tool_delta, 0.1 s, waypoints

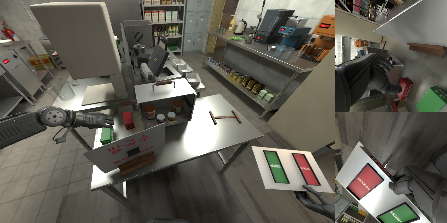R 579 575 146, 1 8 100, 0 100 -8, 0, tips 14 50 98, 14 58 104, 3 57 104, -10 56 101, -23 57 91. L -301 451 360, -8 87 48, -99 -3 -12, 50, tips 12 -8 105, 18 -70 106, 3 -70 106, -11 -70 102, -23 -72 92. Base. Camera 672, 0 70 72, 100 0 0

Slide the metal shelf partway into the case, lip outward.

R469475558496492499500t501516490i502477491m500489495r501494498l500499500 L500500500500500500501t500499500i500500500m500500500r500499500l500500500 B500500500
